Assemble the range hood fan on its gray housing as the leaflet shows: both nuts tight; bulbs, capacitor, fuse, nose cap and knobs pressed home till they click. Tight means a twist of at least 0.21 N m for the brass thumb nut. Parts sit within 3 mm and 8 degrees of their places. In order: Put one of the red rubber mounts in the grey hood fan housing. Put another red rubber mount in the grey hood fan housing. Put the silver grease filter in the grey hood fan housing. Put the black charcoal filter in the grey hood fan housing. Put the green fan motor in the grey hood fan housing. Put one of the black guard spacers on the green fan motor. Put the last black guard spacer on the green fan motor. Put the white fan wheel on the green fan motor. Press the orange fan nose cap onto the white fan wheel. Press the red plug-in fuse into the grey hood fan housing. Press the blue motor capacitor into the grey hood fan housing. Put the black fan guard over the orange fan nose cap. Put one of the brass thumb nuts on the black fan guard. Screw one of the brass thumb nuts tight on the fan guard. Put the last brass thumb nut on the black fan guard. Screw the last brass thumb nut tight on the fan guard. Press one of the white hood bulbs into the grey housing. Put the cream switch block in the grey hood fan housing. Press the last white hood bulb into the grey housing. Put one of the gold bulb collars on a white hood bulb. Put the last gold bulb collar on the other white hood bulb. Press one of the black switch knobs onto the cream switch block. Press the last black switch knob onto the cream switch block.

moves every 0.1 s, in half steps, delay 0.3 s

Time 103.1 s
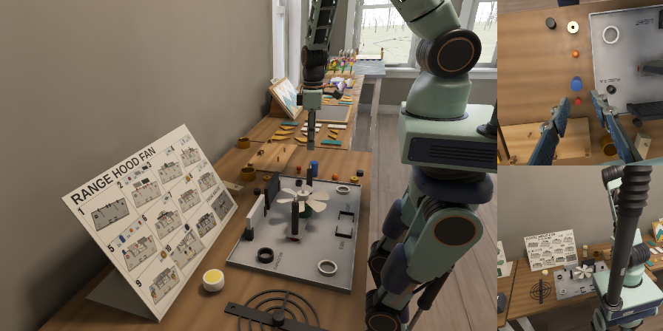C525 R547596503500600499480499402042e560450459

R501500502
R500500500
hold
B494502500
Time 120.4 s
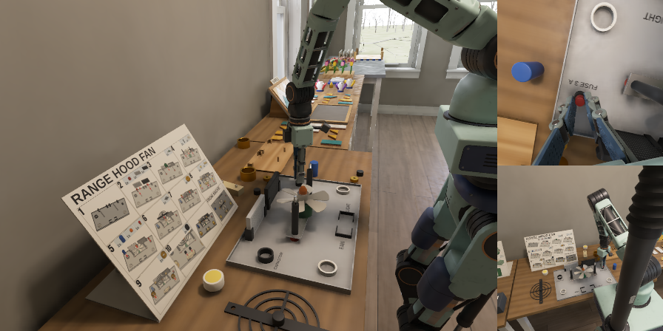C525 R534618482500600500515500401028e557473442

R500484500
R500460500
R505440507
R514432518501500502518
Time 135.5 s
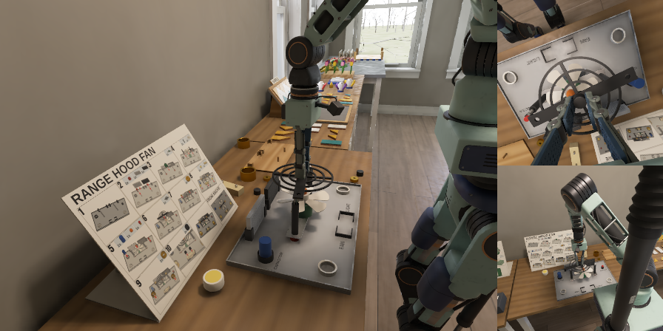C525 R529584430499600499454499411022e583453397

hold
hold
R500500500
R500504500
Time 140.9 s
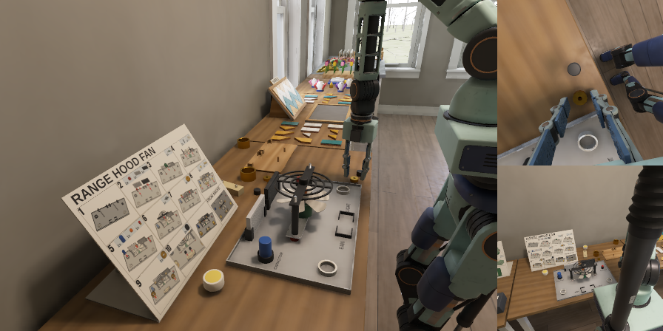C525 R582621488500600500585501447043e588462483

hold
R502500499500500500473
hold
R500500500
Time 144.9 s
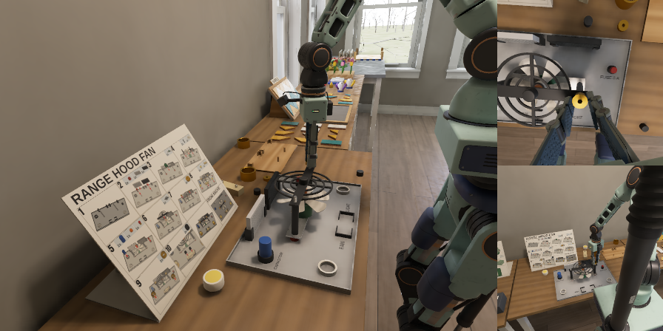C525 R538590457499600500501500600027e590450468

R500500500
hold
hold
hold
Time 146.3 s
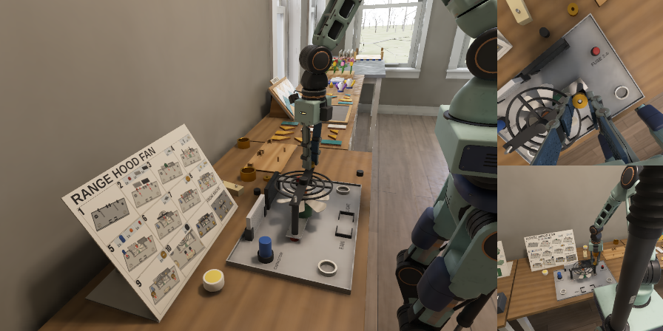C525 R538592456499600501581501559027e587449460

R501502502500606500500
R501502502500608500500
R501502502502606499500
R501502502502604499500
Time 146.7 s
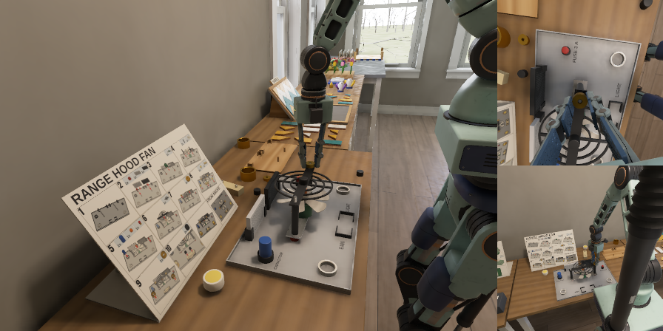C525 R538592456499600500600501494027e585448455

R501502502500608500500
R501502502500606500500e488500462
R501502502500604500500
R501502502502608499500
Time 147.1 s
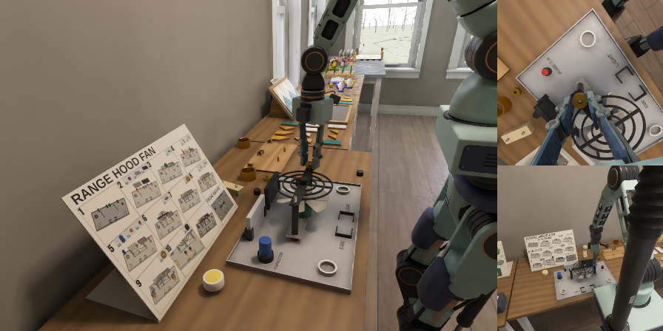C525 R538592456499600500564501423027e583447448

R501502502500606500500
R501502502500606500500
R501502502502606499500
R501502502501604502500
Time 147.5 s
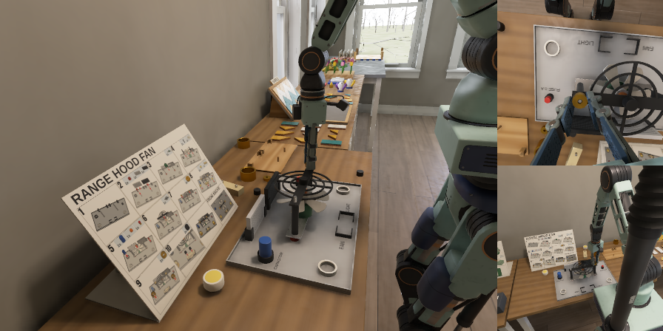C525 R538592456499600500480500402027e581447438

R501502502501604502500
R501502502500606500500
R501502502500608500500
R503500501500604500500
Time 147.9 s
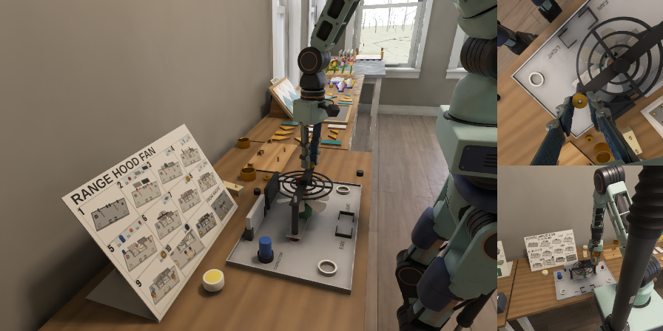C525 R538592456499600500422499438027e579448433

R501500502500604500500
R501500502502606499500
R500500500503606501500e487516453
R500502500503606501500
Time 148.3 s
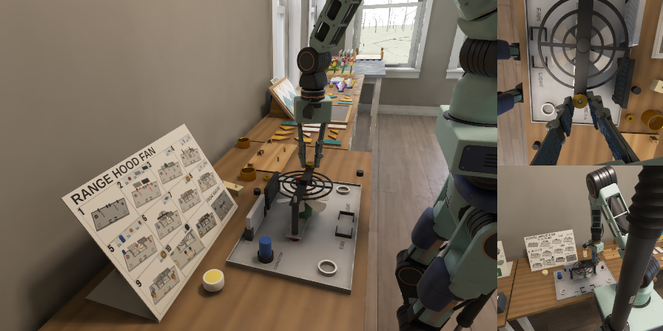C525 R538592456499600500401499513027e577450426

R500502500500606500500
R500502500501604502500
R500502500503606501500
R500500500502604499500
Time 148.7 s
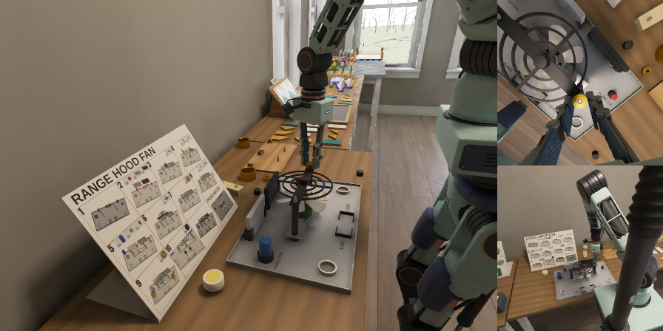C525 R538592456499600500441500580027e575453417

R500500500502606499500
R500500500500600500500e489528457
R499500503501562502500
R499500503502522499500
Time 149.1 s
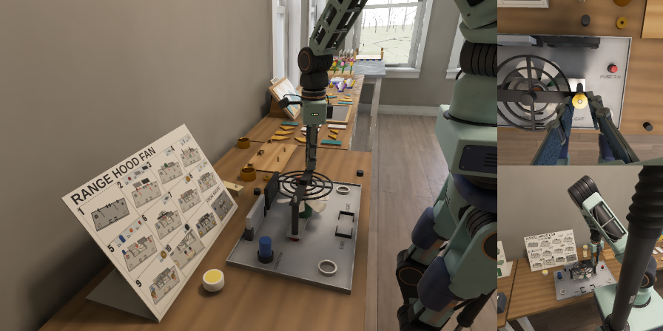C525 R538592456499600500525500597027e572458406

hold
hold
R501500502501500502510
hold
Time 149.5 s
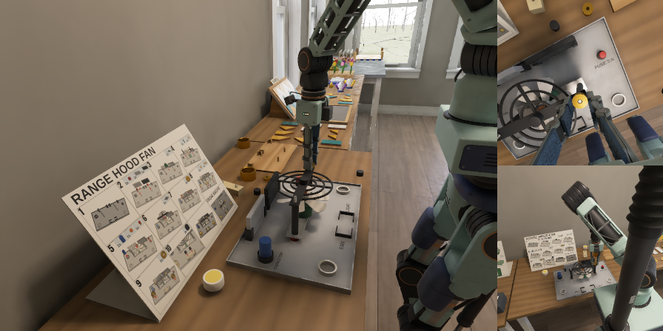C525 R538592456500600500551500586027e571461402

hold
hold
R500502500499492498500
R500500500499454498500
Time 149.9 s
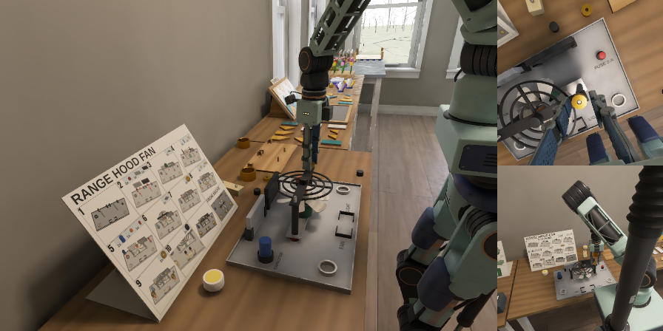C525 R538592456499600500552501585037e571460403

R498500501502414499500
R500500500500398500500
R500500500500394500500
R500498500500396500500
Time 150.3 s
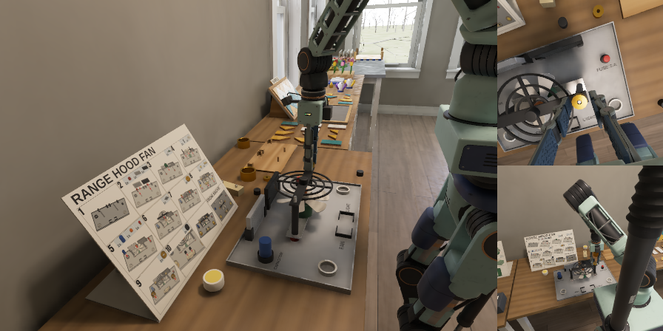C525 R538592456499600500530500595037e571460404

R500498500500392500500
R500500500500392500500
R500500500500396500500
R500500500500394500500
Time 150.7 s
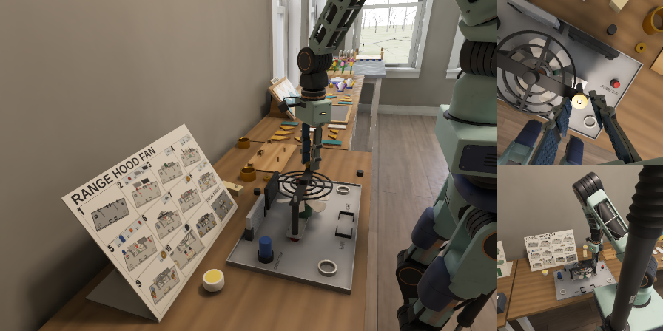C525 R538592456499600500453499588037e574454413

R500500500500394500500
R500500500499394498500
R500500500499394498500e508494529
R500500500500394500500
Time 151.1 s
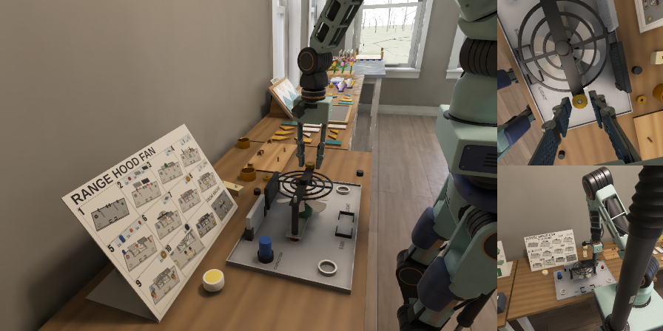C525 R538592456499600500404499528037e576451422

R500500500500394500500
R500500500500392500500
R498500501500394500500
R500500500500396500500
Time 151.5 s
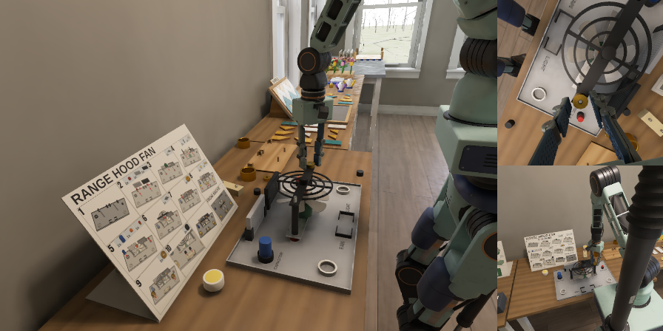C525 R538592456499600500413499450037e578449429

R500500500500394500500
R500500500500394500500
R500500500500394500500
R500500500500394500500
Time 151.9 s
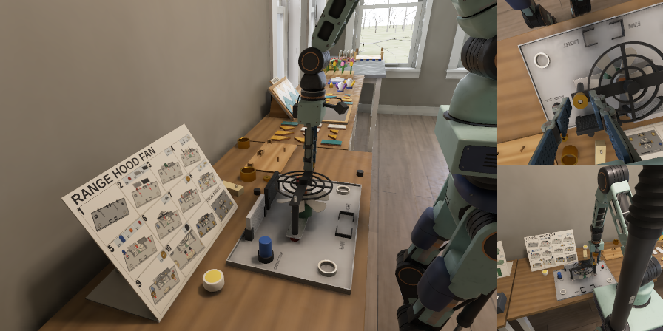C525 R538592456499600500475500403037e580448437

R501500497502394499500
R501500497502394499500
R500500500499394498500
R501500502499394498500
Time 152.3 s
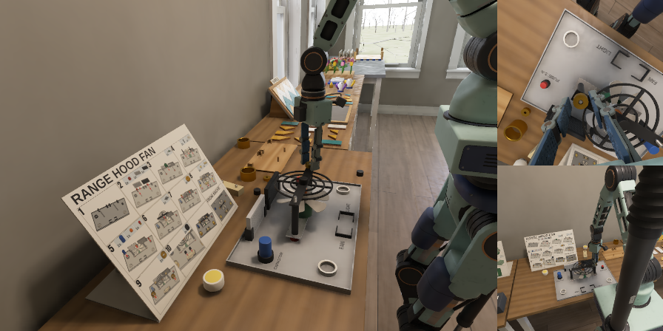C525 R538592457499600500552501415037e582447444

R500500500500394500500e508502529
R501500497500396500500
R500500500500396500500
R501500502500394500500
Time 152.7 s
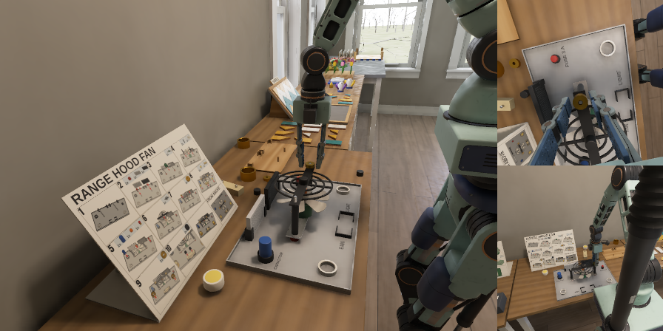C525 R538592456499600501598501479037e584448452

R500500500500394500500
R500500500500394500500
R500500500499396498500
R502500499499394498500e510512535
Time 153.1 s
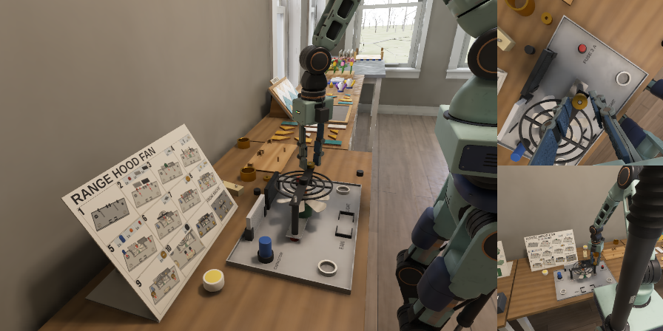C525 R538592456499600501583500555037e586448459

R500500500500402500500
R500500500500438500500
hold
R500500500500498500500
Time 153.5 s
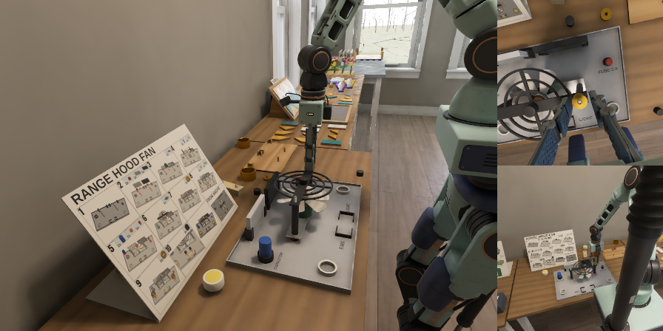C525 R538592456499600501519499598037e588451467

R500500500500500500479
R500500500
hold
hold
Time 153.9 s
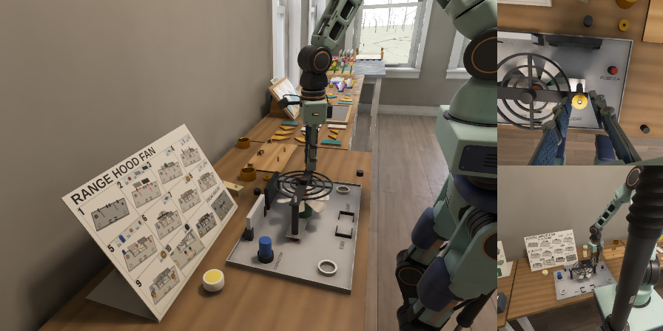C525 R538592457499600501501499600037e589452469

hold
hold
hold
hold
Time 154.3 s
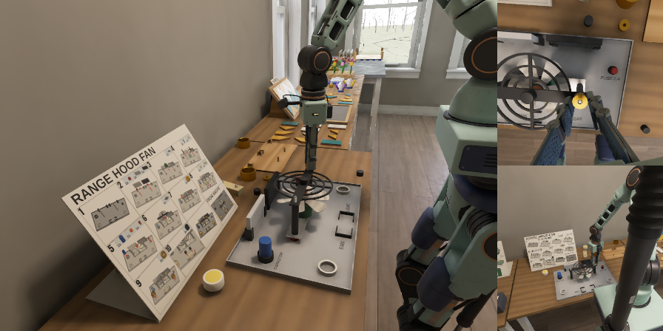C525 R538592456499600501501499600026e589452469

R500500500500544500500
R500500500500590500500
R500500500501604502500
R500500500501604502500
R499500503500608500500
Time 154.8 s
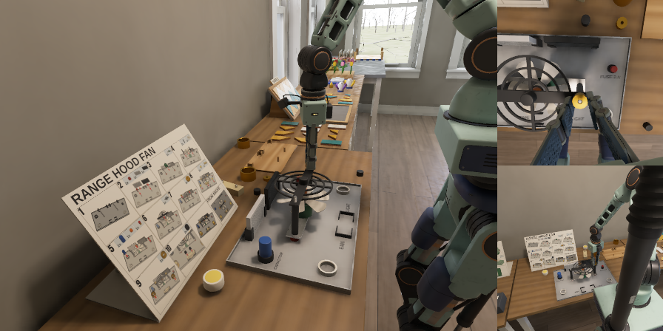C525 R538592456499600500524500597025e588451466

R499500503500608500500
R501500502500606500500
R501500502500606500500
R501500502500606500500
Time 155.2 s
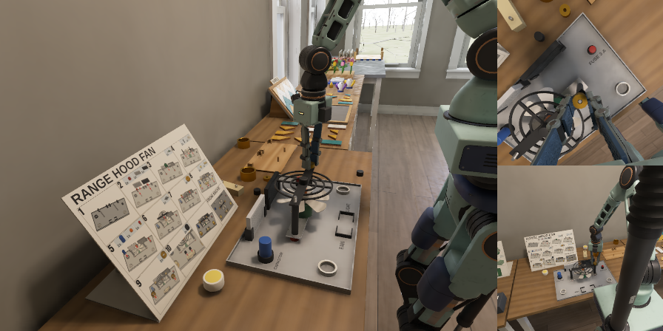C525 R538592456499600500581500559025e587449460

R501500502500608500500
R501500502502606499500
R501500502502606499500
R501500502500604500500e487498460
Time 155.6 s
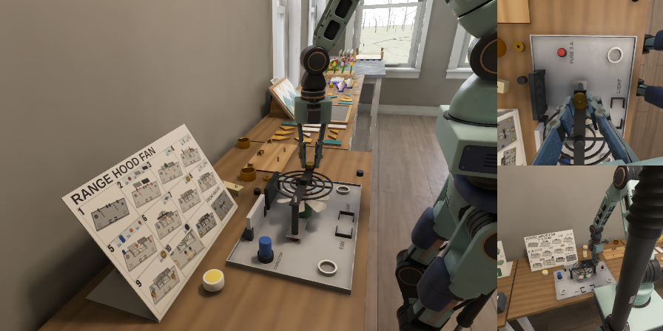C525 R538592456499600500596501473025e584447452

R501500502500606500500
R501500502502606499500
R501500502502606499500
R501500502500606500500
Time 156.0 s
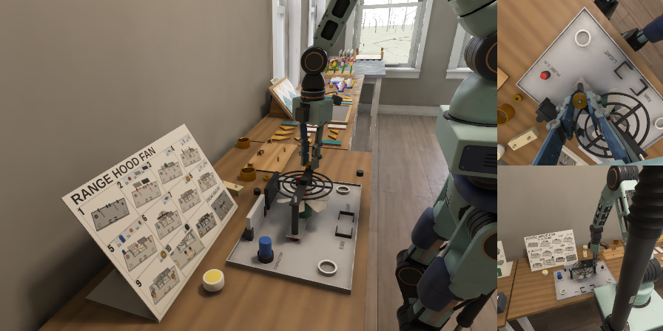C525 R538592456499600500557500418025e582447446

R501500502500608500500
R501500502500606500500
R501500502500604500500
R501500502500604500500
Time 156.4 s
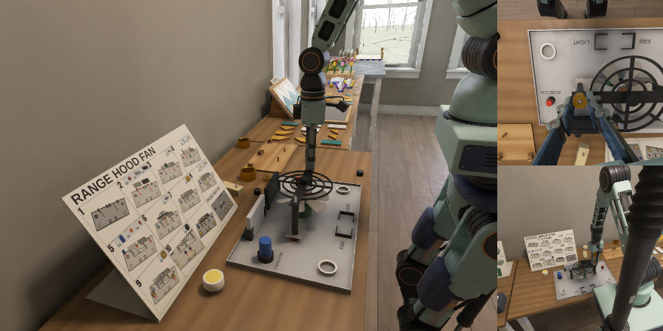C525 R538592456499600500480500402025e580447438

R503500501500606500500
R503500501500606500500
R501500502500604500500
R501500502500604500500
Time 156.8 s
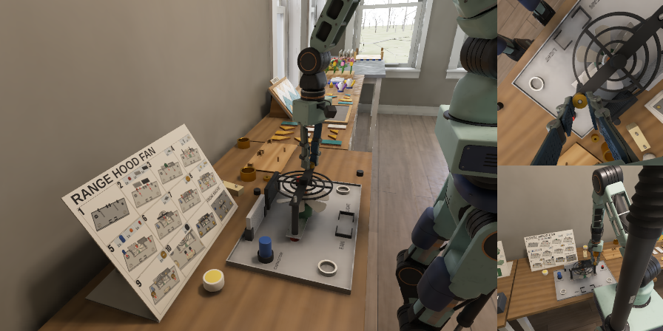C525 R538592456499600500416499446025e578448431

R500500500500606500500
R500500500500606500500
R500500500500606500500
R500500500500604500500
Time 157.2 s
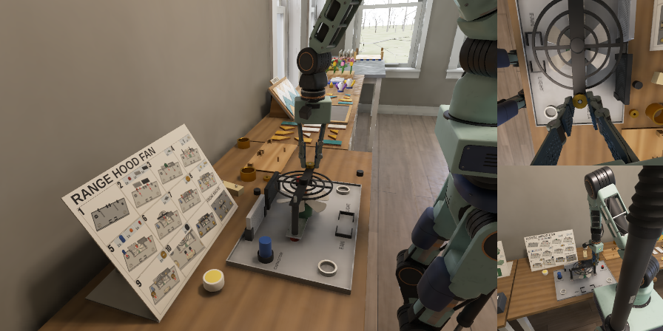C525 R538592456499600500403499523025e576450423

R500500500500606500500e488522451
R500500500500606500500
R500500500502606499500
R498500501502606499500
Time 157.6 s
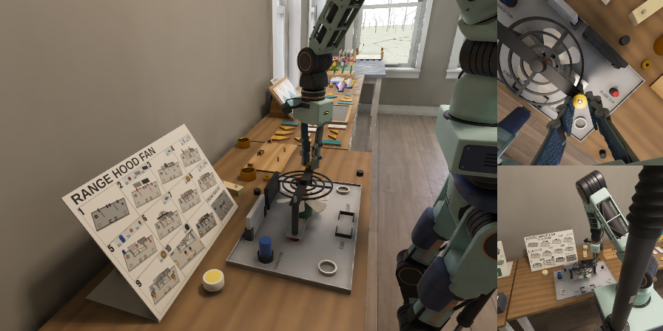C525 R538592456499600500449500586025e574454415

R498500501500598500500
R499500503500562500500
hold
hold
